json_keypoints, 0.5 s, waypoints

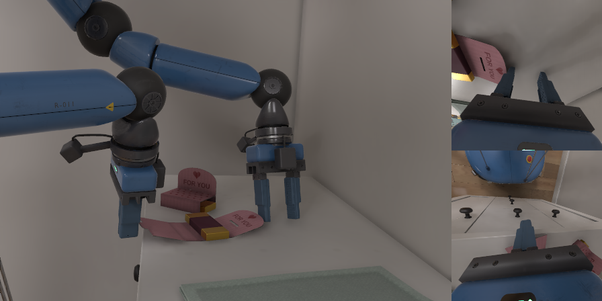R 339 -36 15, -5 26 -97, -17 95 26, 0. L 604 -2 19, 4 -26 -97, 99 16 0, 49. Camera 306 -757 275, 24 95 -18, 97 -24 5
{"right": {"points": [344.7, -66.6, 130.6, 340.9, -45.4, 12.2, 337.5, -26.4, 17.4]}, "left": {"points": [598.6, 29.5, 134.9, 637.5, 4.0, 19.1, 569.9, -7.2, 19.2]}}

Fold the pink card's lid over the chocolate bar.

{"right": {"points": [353.5, -65.4, 140.8, 349.7, -44.2, 22.3, 346.3, -25.1, 27.5]}, "left": {"points": [594.9, 28.5, 133.5, 633.8, 4.1, 17.4, 565.8, -7.7, 17.6]}}
